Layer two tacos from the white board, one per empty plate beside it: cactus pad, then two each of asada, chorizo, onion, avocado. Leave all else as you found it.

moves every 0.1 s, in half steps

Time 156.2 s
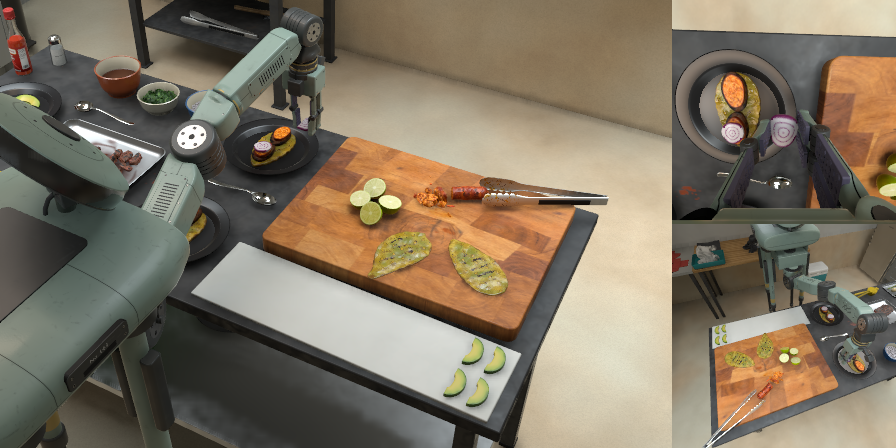C541 R484778664502600503589500455032e434747592

hold
hold
R503500500503500500500
hold
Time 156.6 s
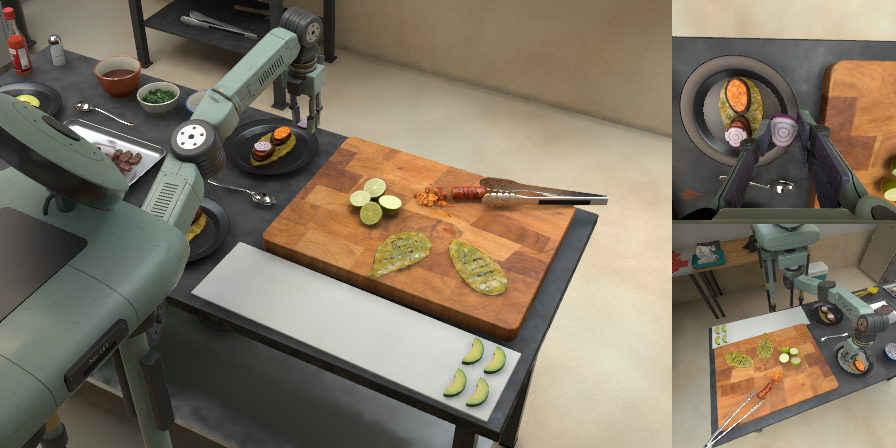C541 R485778665502600504589500455032e434747592

hold
hold
R491504511501500498500
R479510522503500497500
R465516536505500497500
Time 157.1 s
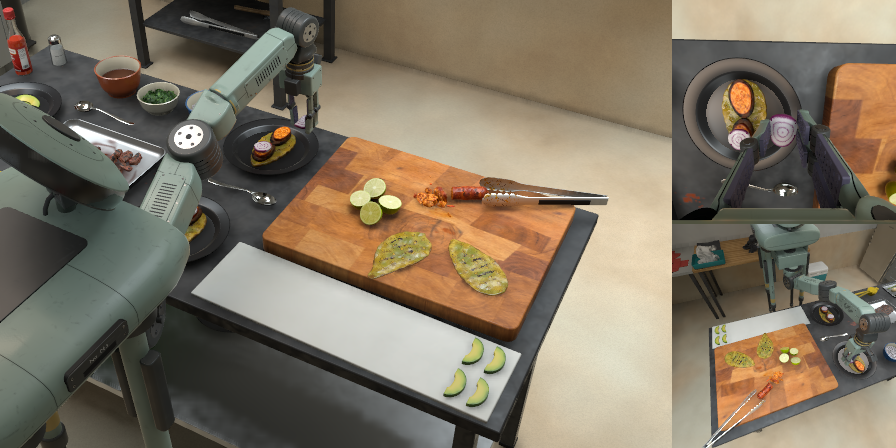C541 R483779667503600506589500455032e432747593

R459520544507500498500
R453528552510500498500
R453534554510500498500
R459540544
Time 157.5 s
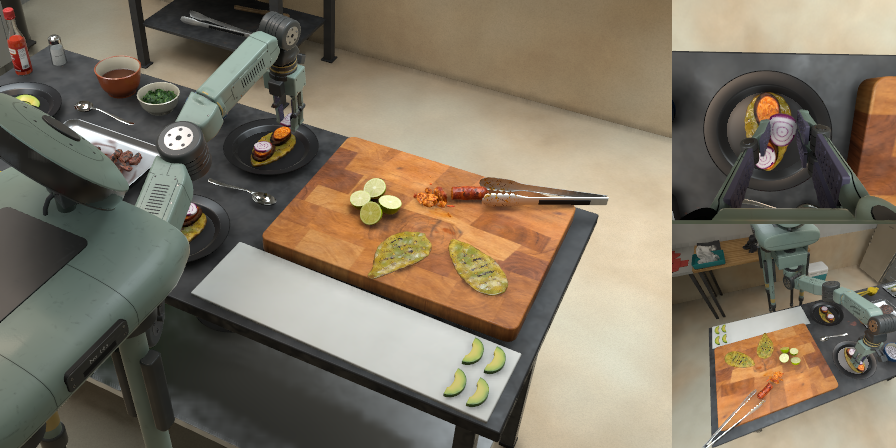C541 R474783676504599511589501455032e427750596

R473542530503500500500
R489538514
R496528505499500502500
R500514500
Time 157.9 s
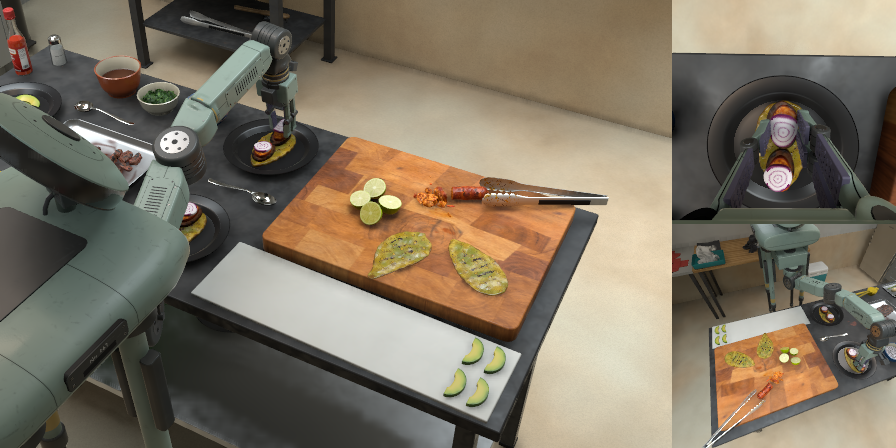C541 R469792681504599512589502455032e424754597

hold
R500500500
hold
R500500500500500500515
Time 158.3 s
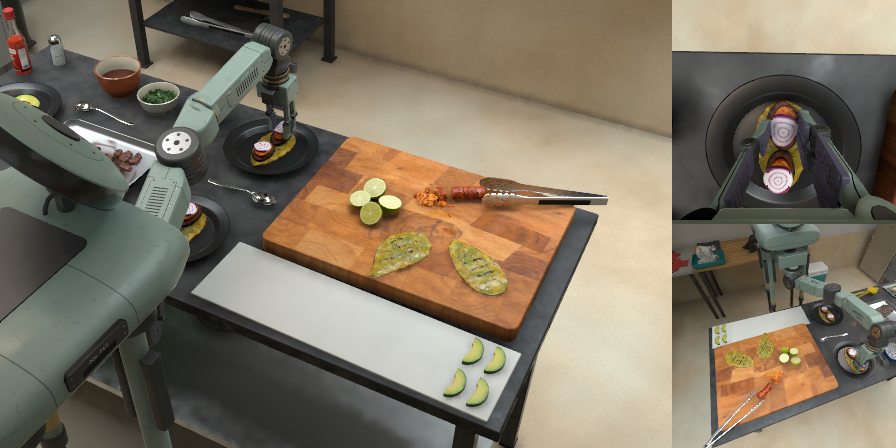C541 R469793681504599512589502455032e425754597

hold
hold
hold
R500496500
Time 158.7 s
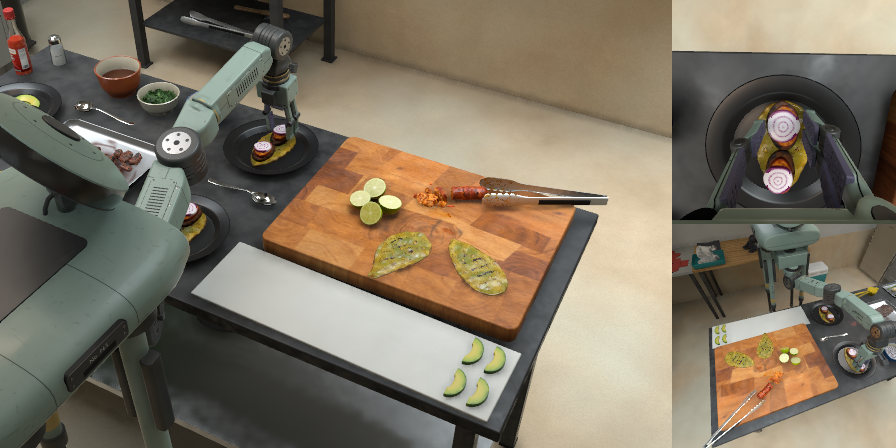C541 R470793681504599512589502455047e425754597

R500480500503500500500
R501458498505500497500
R506432487
R513418469500500500500
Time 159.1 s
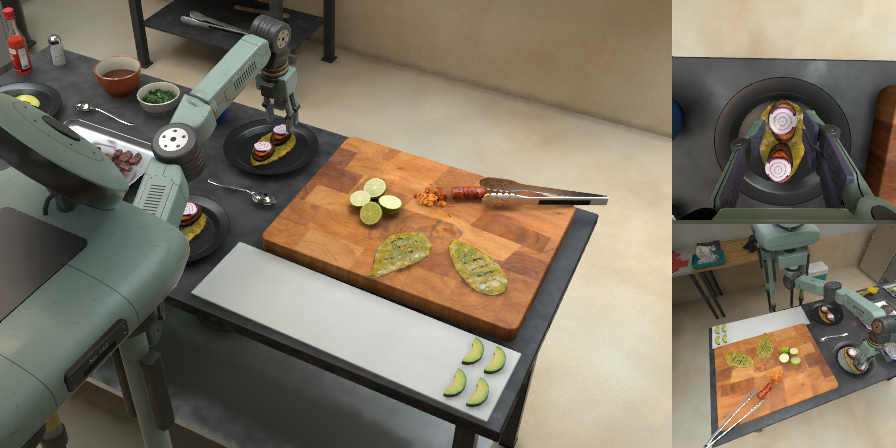C541 R470787681505599514589501455048e424750596

R527430439491500505500
R537450414481500508500
R543474401479502506500
R545488395482502506500
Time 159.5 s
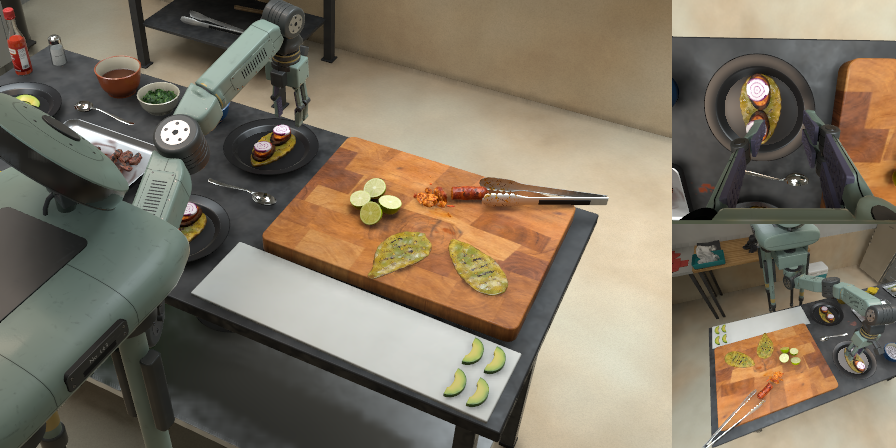C541 R477773664502600505589500454048e425744594

R541496394
R543500393e454506509
R545502392
R545502395
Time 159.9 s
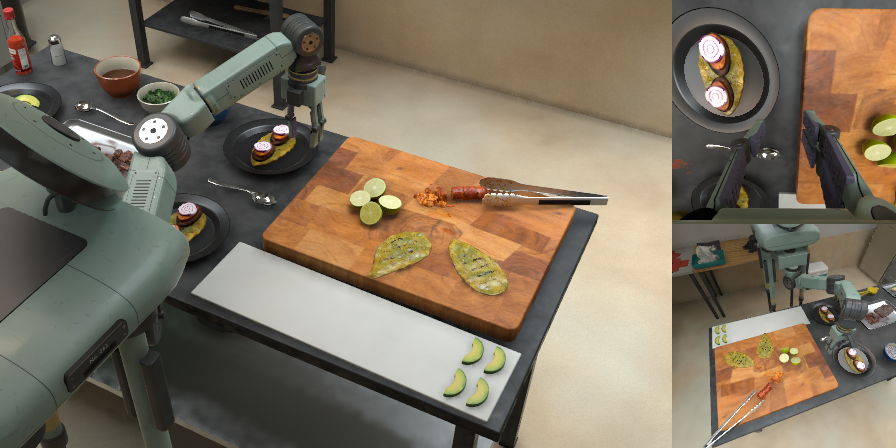C541 R486772642500600501589501454048e416745595

R545500395
R546500393497502500500
R546502393
R546502393
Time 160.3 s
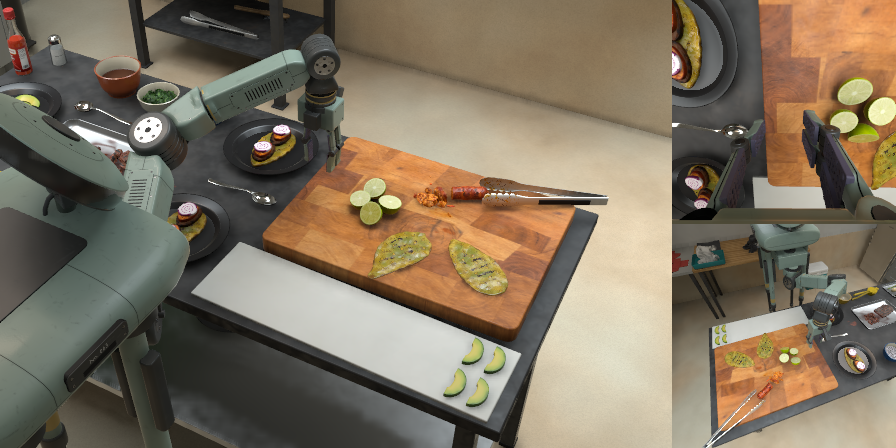C541 R496772620500600501588501453048e415743595

R546500393
R546500396
R546500396
R546500393
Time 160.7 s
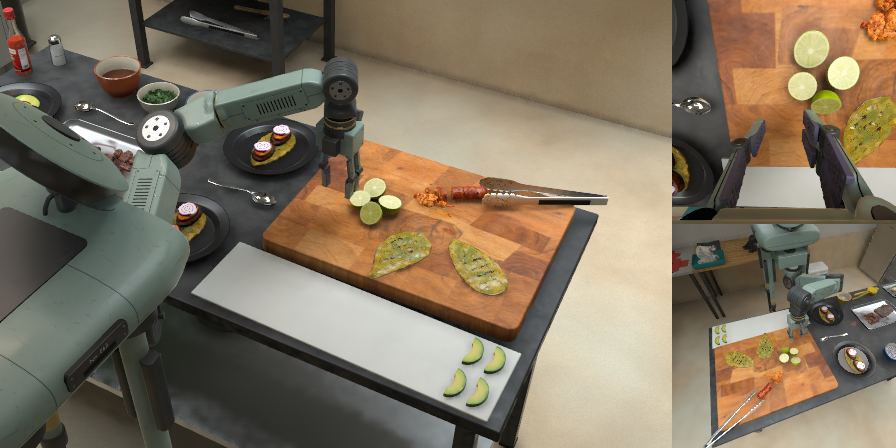C541 R504772600500600501588501453048e420741593

R545500395497502500500
R544500396
R545500395e553494486
R544500396
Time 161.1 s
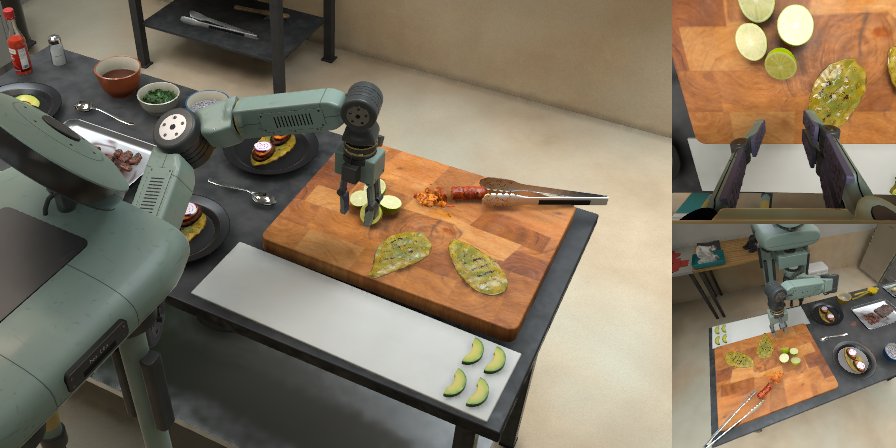C541 R513772578499600501588501452048e430739590

R545502395498502499500
R545502395
R546500396
R545498397
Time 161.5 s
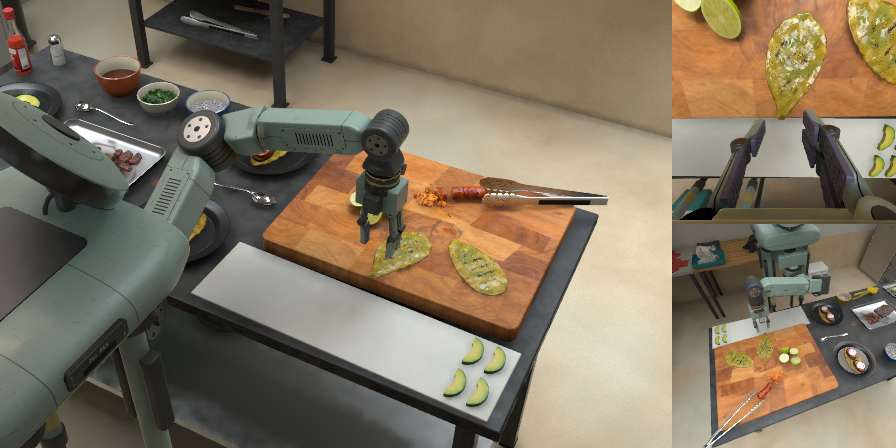C541 R524773553500600500588500452048e443736584

R545500397
R546500393
R544500396
R545500395498502499500
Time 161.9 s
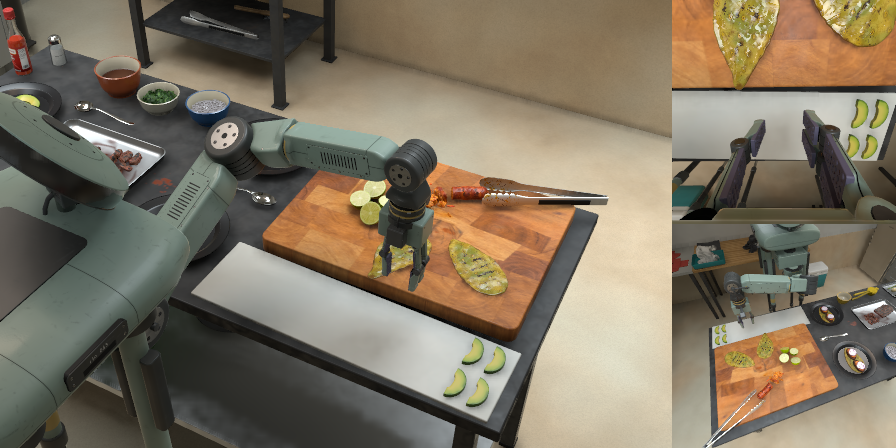C541 R534773531500600500588500452048e457733574

R544504396
R545508395
R545516397e567510434
R545522397e564516431
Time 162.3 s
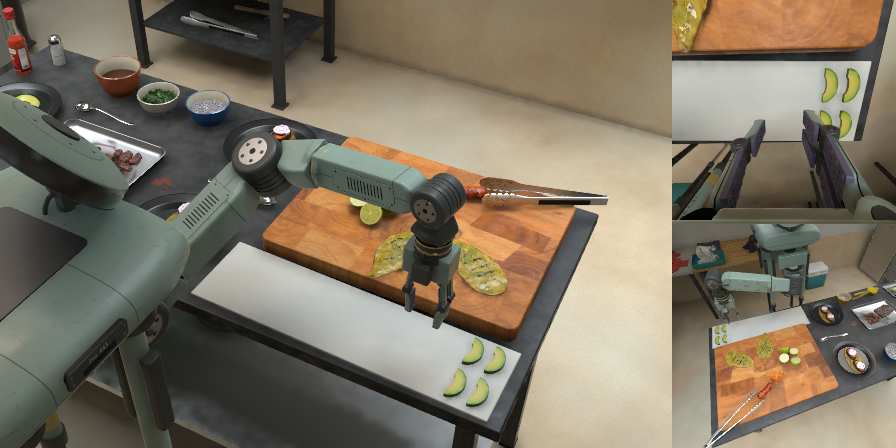C541 R542774512500600500587500451048e471733561

R543532401e561520431
R538534410501502498500
R531532427
R523526447
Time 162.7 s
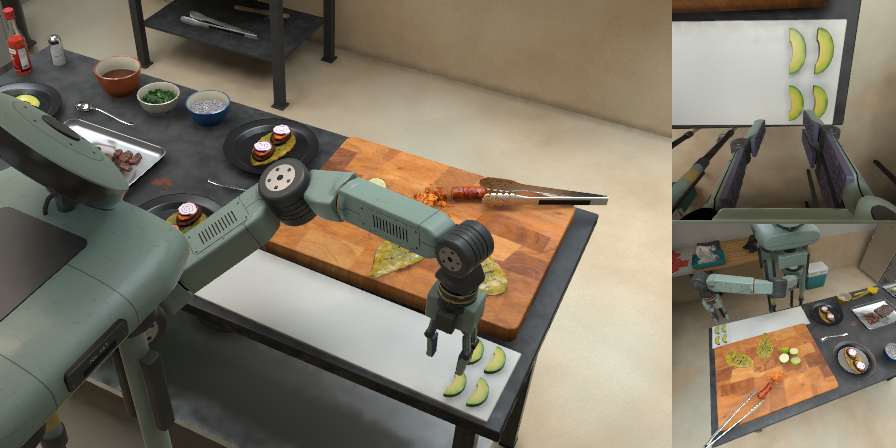C541 R551781490499600501587501450048e483737546

R514514473
R506506489498500499500
hold
hold
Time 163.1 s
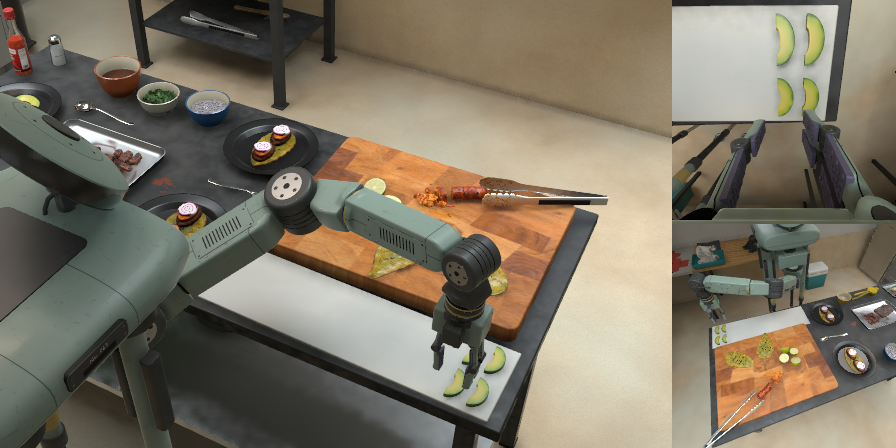C541 R553783487500600500587500450048e485738544

R505512507500502500482
R510524513500506500500
R513538519500508500500
R513546519500510500500
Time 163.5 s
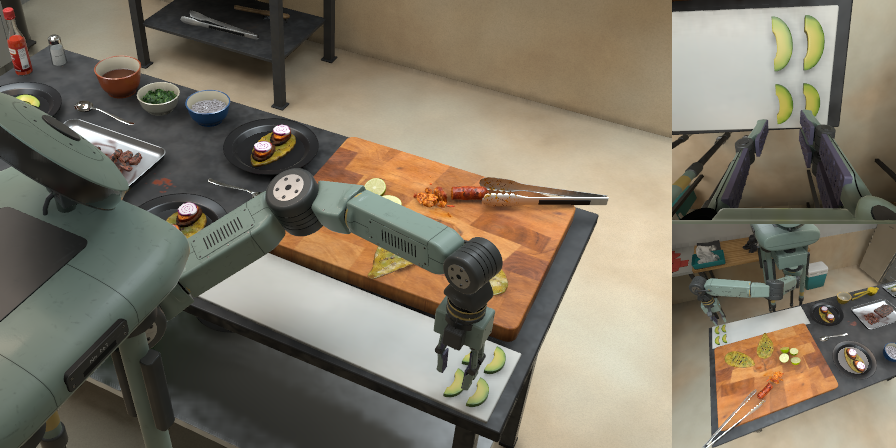C541 R555787489500600500585500447036e485741545

R510548513500510500500
R506544508
R503536503498504499500
R500526500
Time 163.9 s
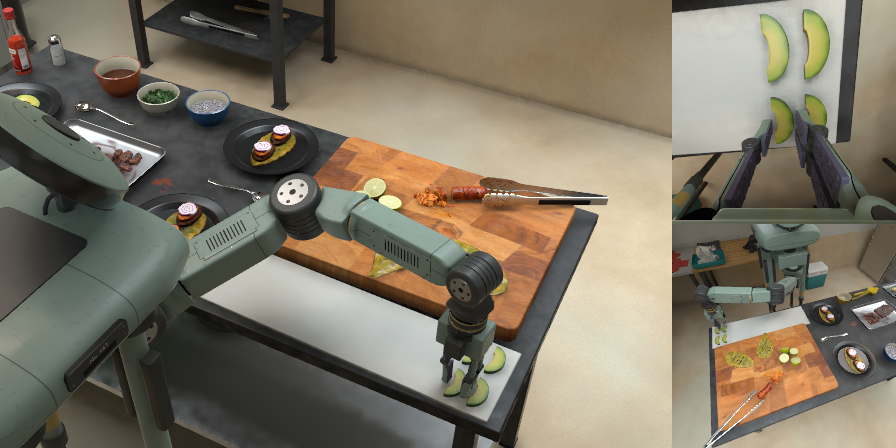C541 R556796491500600500582500443030e486745547

R500514500
hold
hold
R500502500500500500491
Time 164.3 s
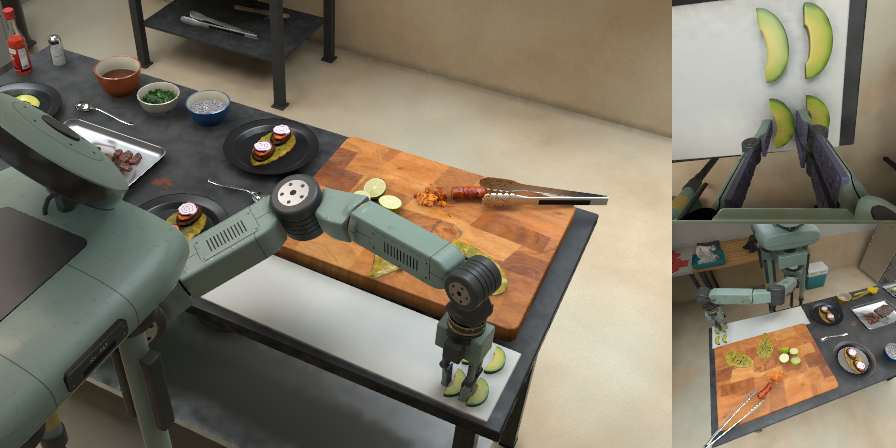C541 R556798491500600499582500443030e486746548

hold
hold
hold
hold
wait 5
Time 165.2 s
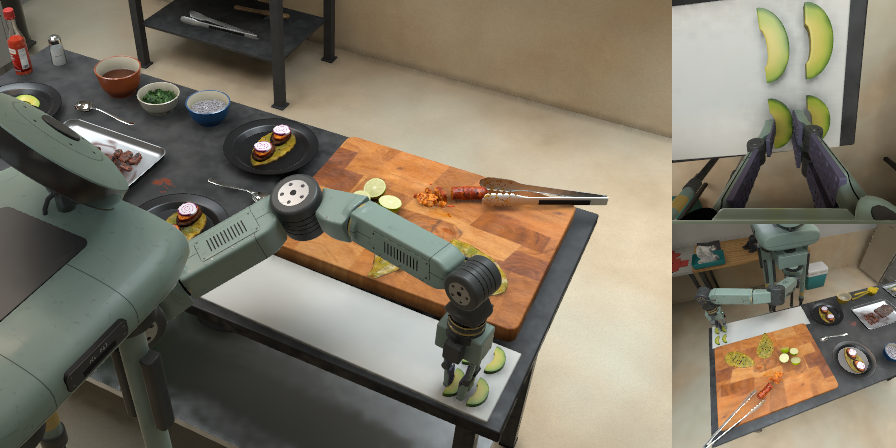C541 R556798491500600500582500443021e486746548

R500490500
R500474500
R497452503
R492436506
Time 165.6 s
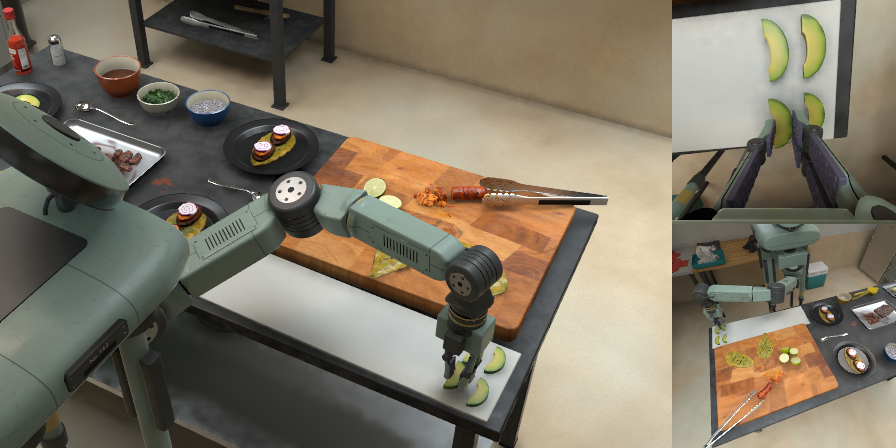C541 R556791491500600499582500443021e486744547

R474428520502498501500
R454430534
R437450549500498500500
R425468557500498500500e451500576
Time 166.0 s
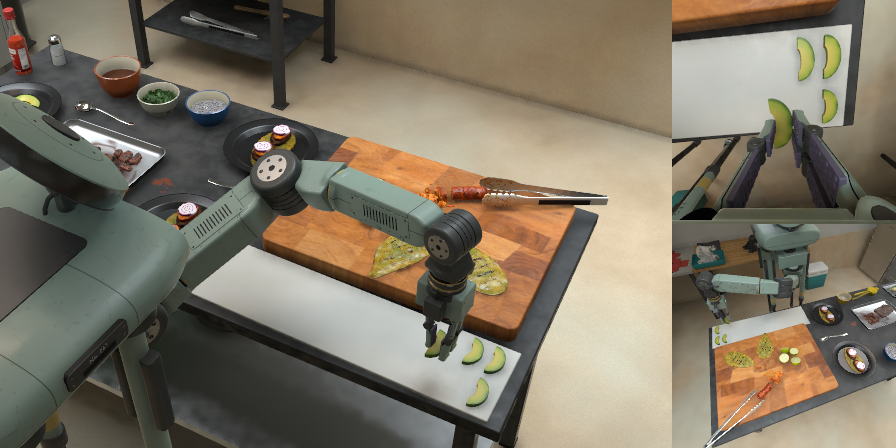C541 R545779499501600500583499444021e478736554

R419486561e448514582
R418496562499498502500e441508578
R417500564500496503500e430500572
R417500564e426502569
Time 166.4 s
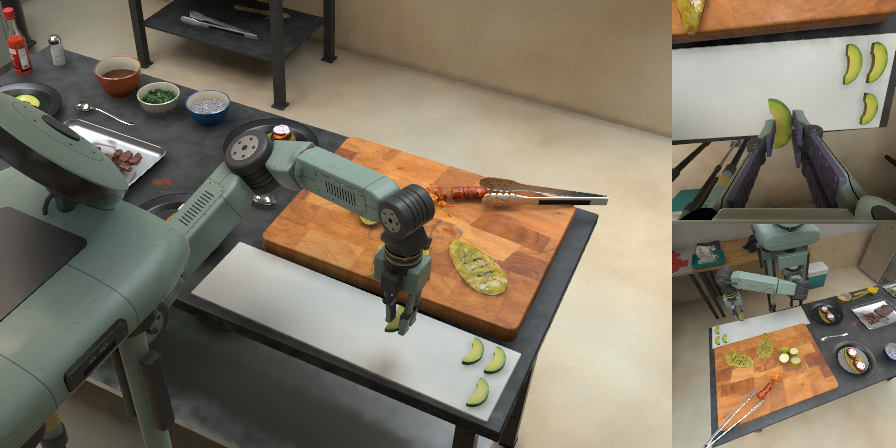C541 R528777512501600500584499445021e465737570

R415502562500498503500e424504564
R417500561e423508559
R415502562500498503500
R418502562
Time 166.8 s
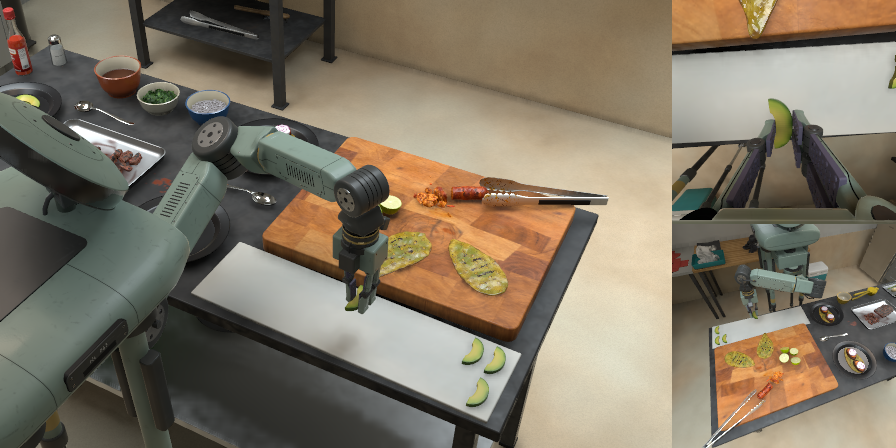C541 R511777525501600500584499446021e449739583

R417500564499498502500
R417500564499498502500e399506539
R416502565500496503500e397510534
R415502562e401520530
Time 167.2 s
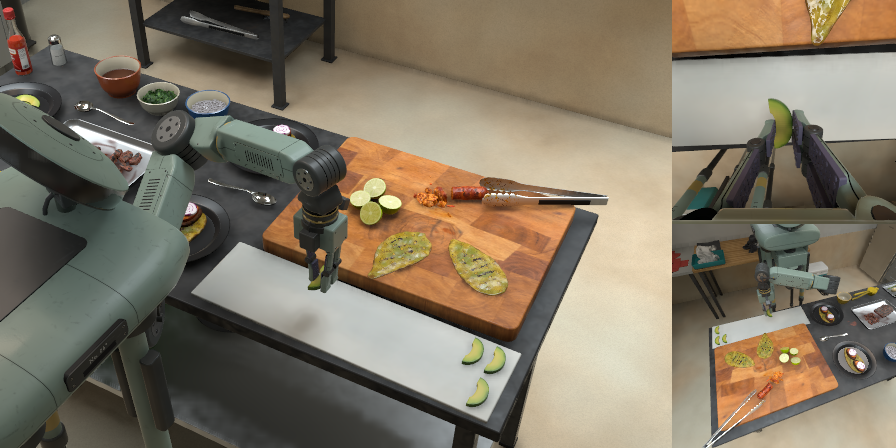C541 R493777538501600500585499448021e428741592

R415502562e403530527
R415500562502498501500e392522518
R417500564e379502502
R417500564499498502500e373500491
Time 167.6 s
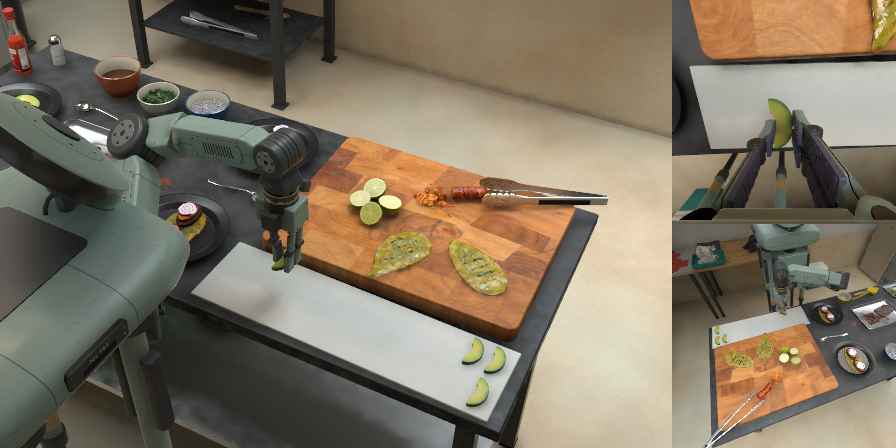C541 R476778551501600501586500449021e405745595

R415500562499498502500e374498480
R418500562e378498470
R418500562502498501500e378492457
R415500562e387504454
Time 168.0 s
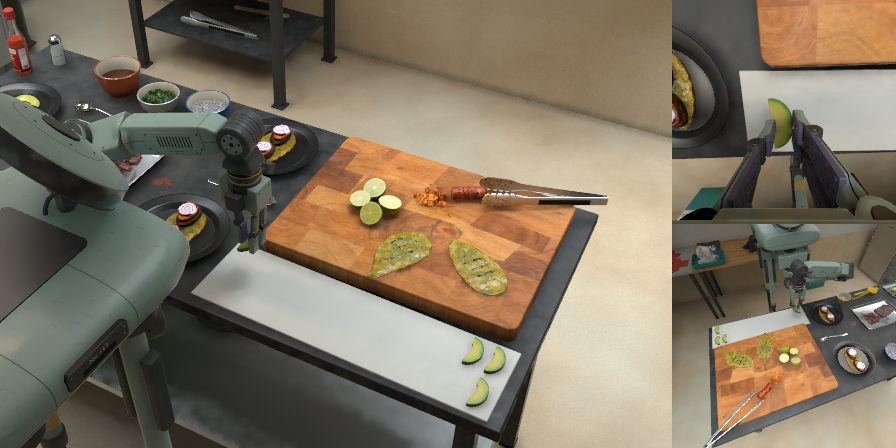C541 R460778563501600500587499450021e378745589

R418500559500498503500e398504450
R418502562e400496439
R422500560500496500500e411490432
R427500554e425486431
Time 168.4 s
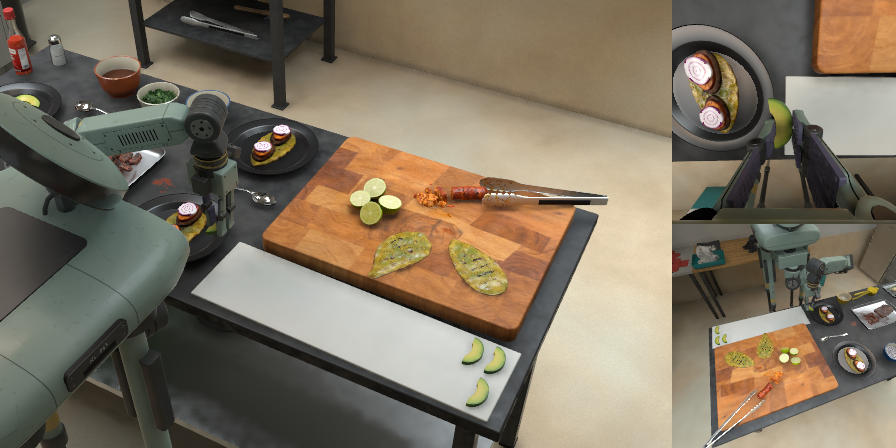C541 R441778577501600500588499452021e357745577

R440500544e447494448
R458500533
R478500518
hold
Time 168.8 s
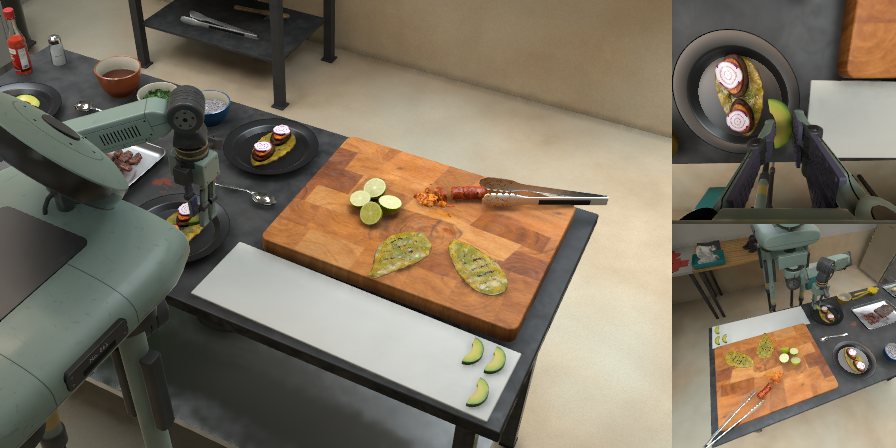C541 R434778582501600500588499452021e349746570

hold
hold
hold
R487504503502502501500e490490481
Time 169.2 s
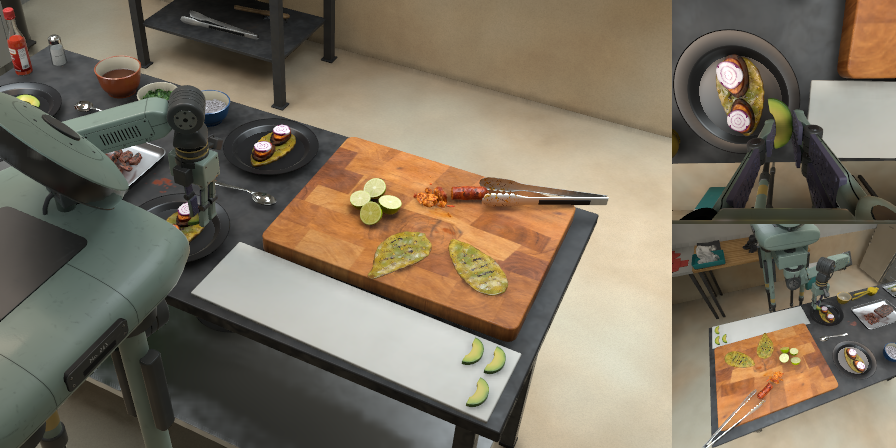C541 R434778582501600500588499452021e349745570

R471510507502504501500e475488464
R454514512500506500500e463506460
R443518516500508500500e456512453
R436524515500508500500e453512444
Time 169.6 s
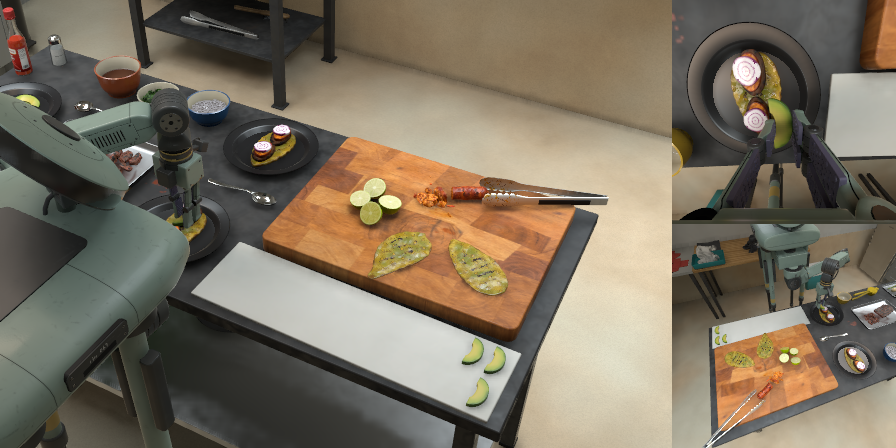C541 R423781585500600500585500448021e342746562

R435530514500508500500e455508438
R449538512500508500500e466506447
R464540509500506500500e478510464
R482536503499504502500
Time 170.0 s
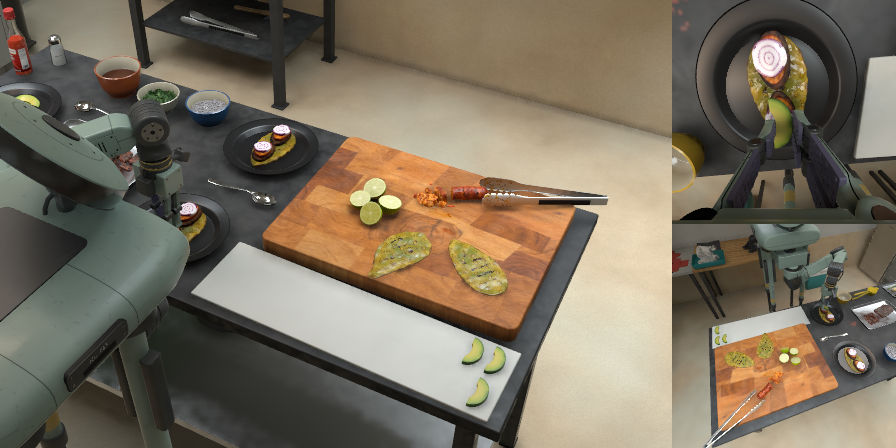C541 R414789587500600500583500444021e334748551

R494526501
R500516500
hold
hold
hold
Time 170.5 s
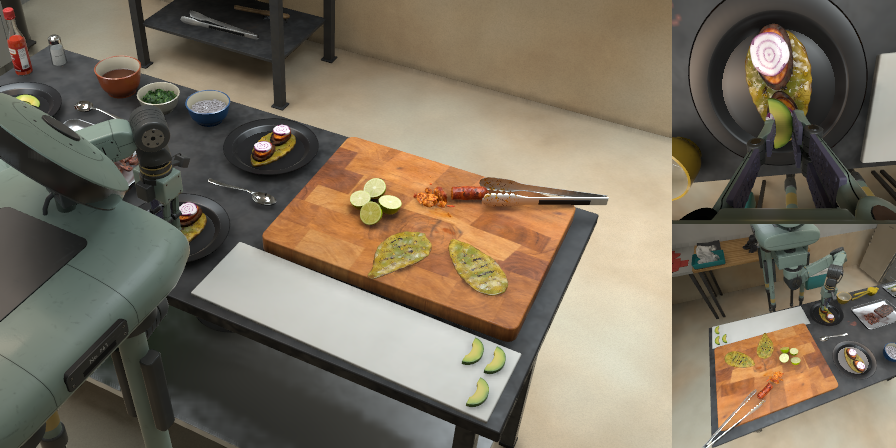C541 R414792587500600500582500443021e333750550

hold
R500500500501500498507
hold
R500500500500500500500
hold
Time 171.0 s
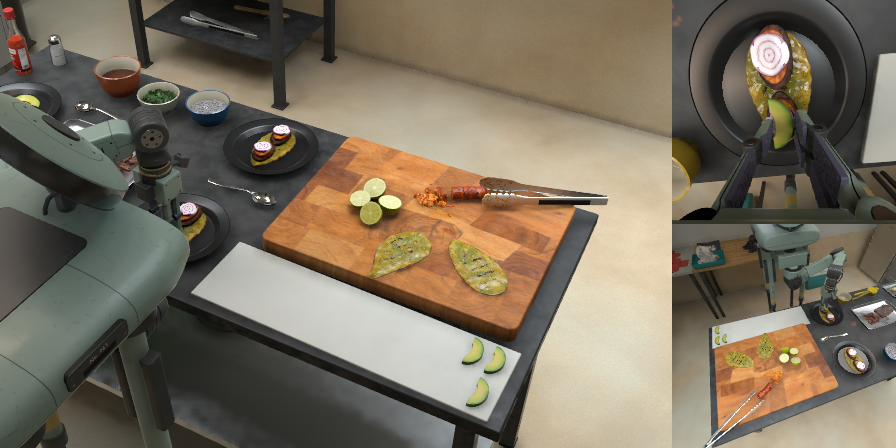C541 R414792587500600500582500443028e333750550

hold
R502484501
R507466498
R530456483
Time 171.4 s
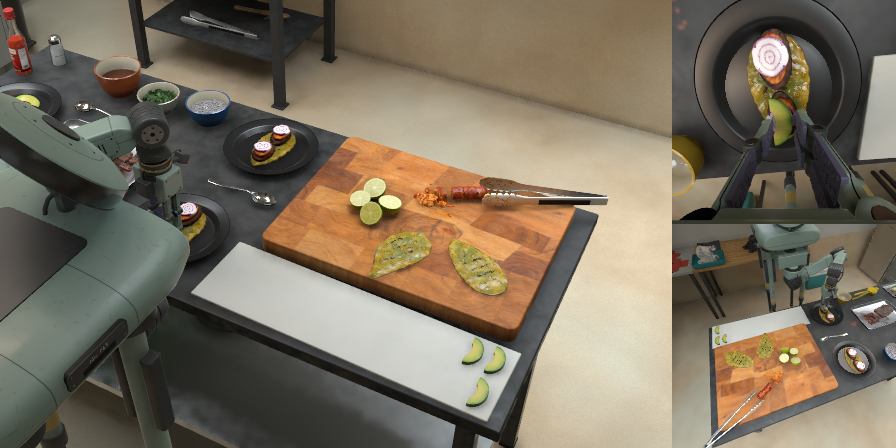C541 R414788587500600500582500443028e334748551

R559458466
R584470455e549456545
R593484450e559474567
R600494445500498500500e567472570
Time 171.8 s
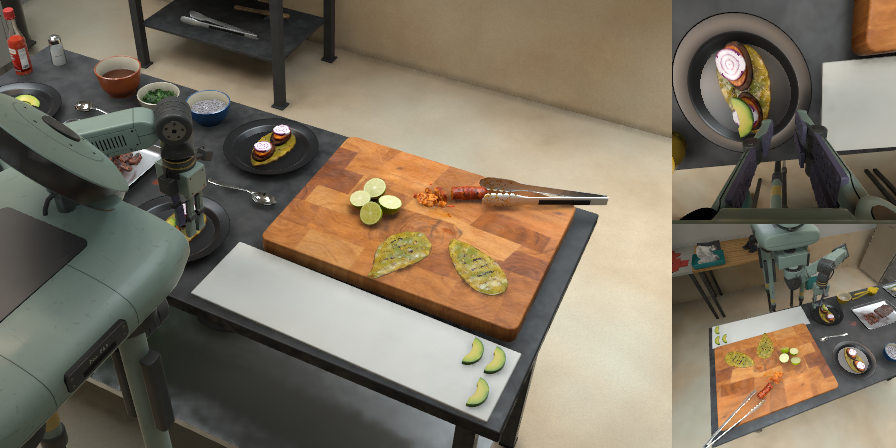C541 R430782578500600500582500443028e343740559

R600500445e577478576
R600502445e589488581
R601502446e599496581
R598502446e610504580
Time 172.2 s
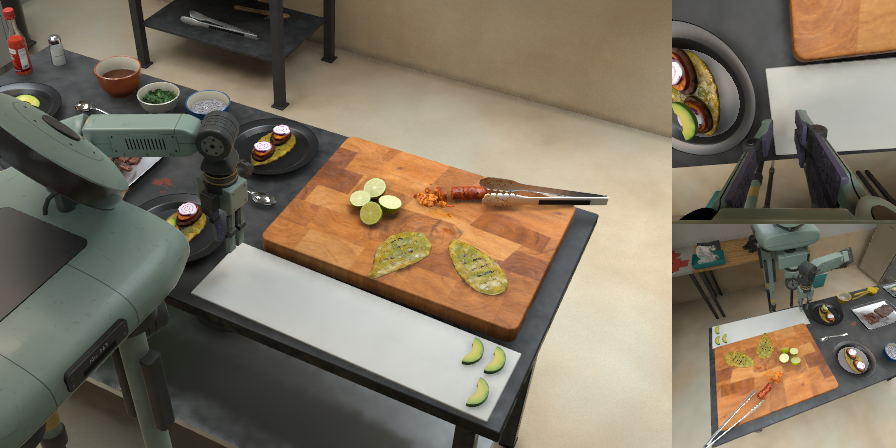C541 R451782567499600501583501444028e362735576

R598502446498498499500e622514579
R600502445e630514568
R598502446e631508548
R598500446e631502532
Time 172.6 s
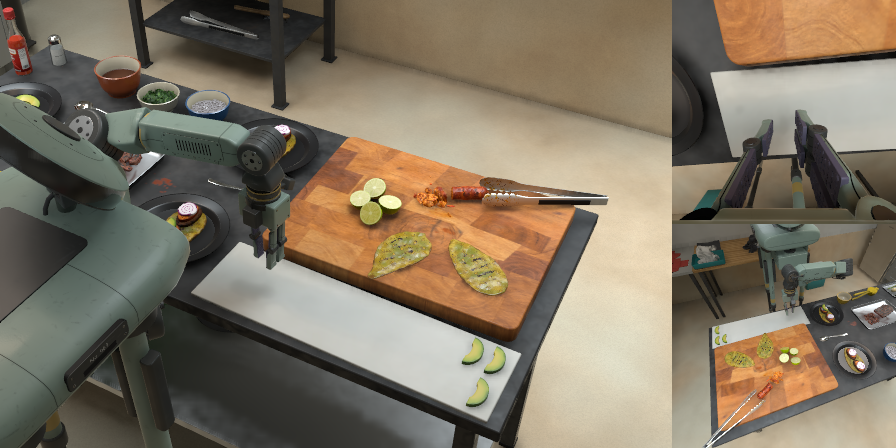C541 R471782555499600500583501445028e390737589

R601502446e634504522
R598502446500498497500e630506511
R598502446e630514503
R601502446e624504488
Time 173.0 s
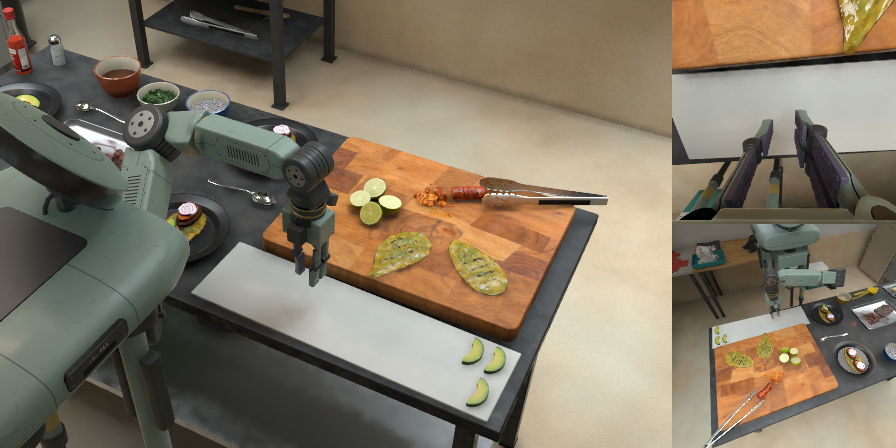C541 R492782544499600500584501446028e418738592

R601502446e614494474
R601500446e618510473
R598500446500498497500e613518469
R600504447e607510458
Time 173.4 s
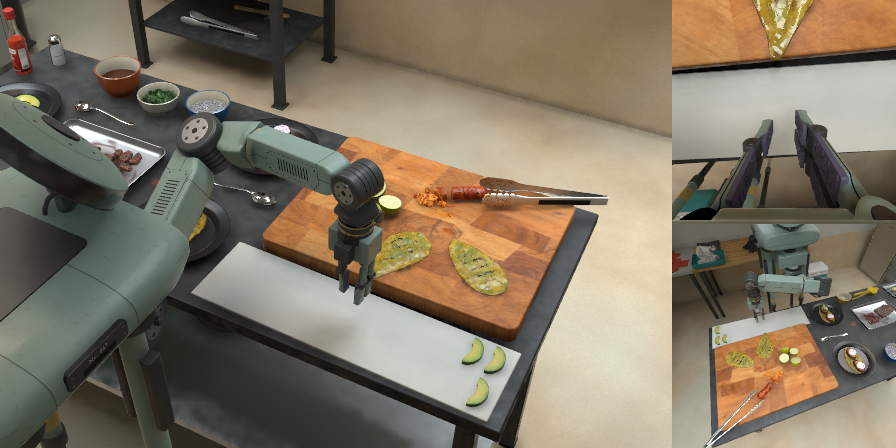C541 R513782532499600500584501446028e443739586

R599504449e594500448
R600502447e591498440
R603502447500498497500e589500433
R600502447e584504429
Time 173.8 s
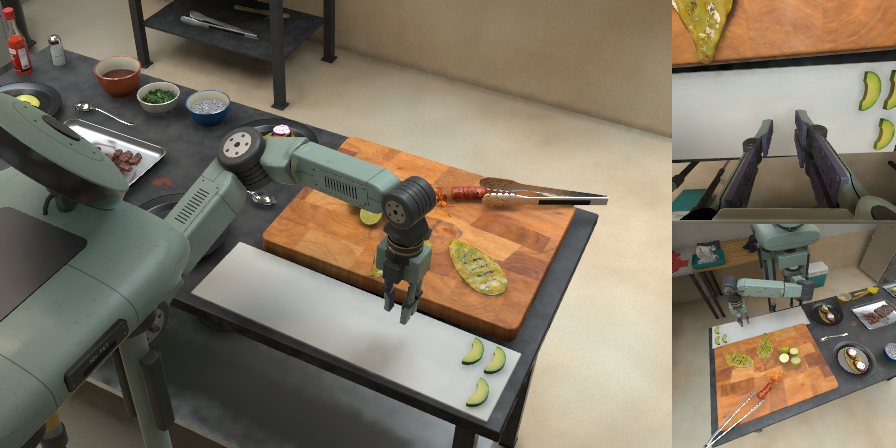C541 R534782521499600500585501447028e463739573

R600502447e581508424
R599502449
R597502451
R581502461501498498500
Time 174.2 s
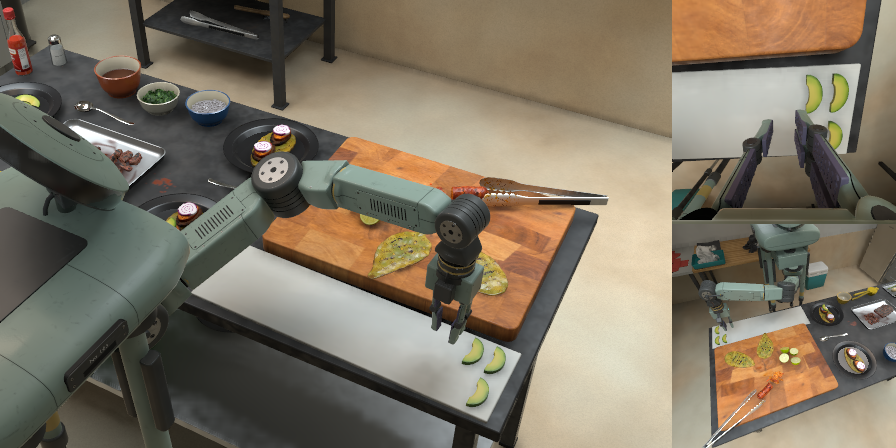C541 R554783509499600500585501447028e480741555

R562502471
R538502485
hold
hold
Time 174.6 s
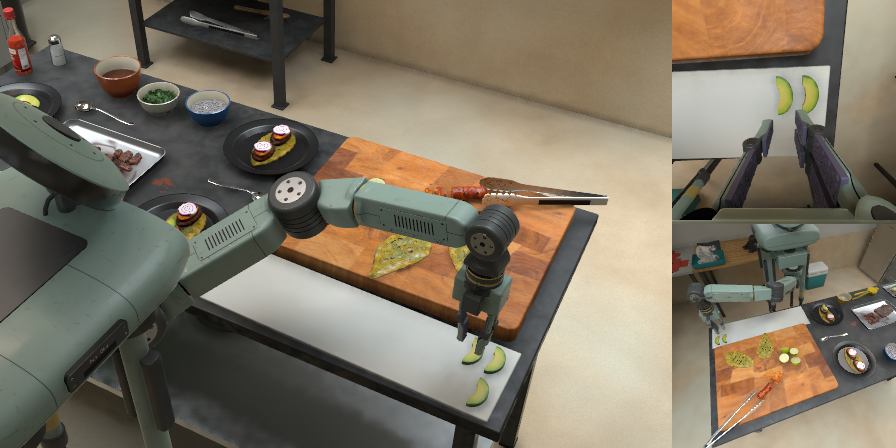C541 R563783505499600500585501448028e486743546

R500500503
R502500501
R505508507
R510520513500502500500
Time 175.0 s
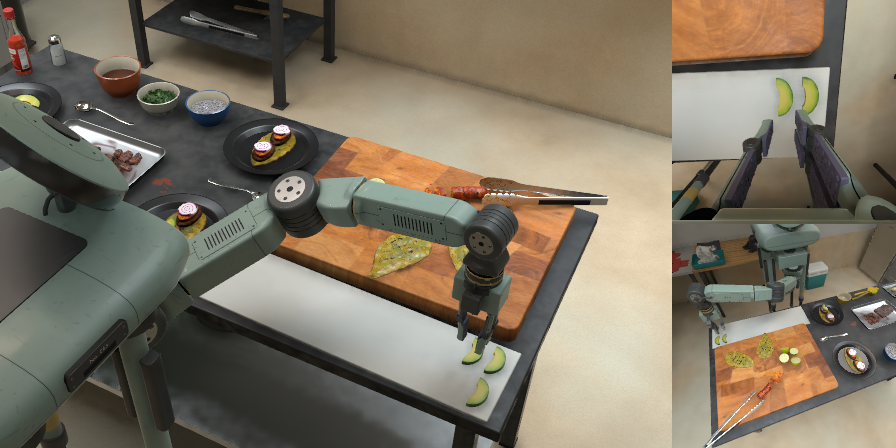C541 R563783505500600500585500448028e486743546

R515536520500504500500
R516546521500504500500
R512548517500504500500
R508546509
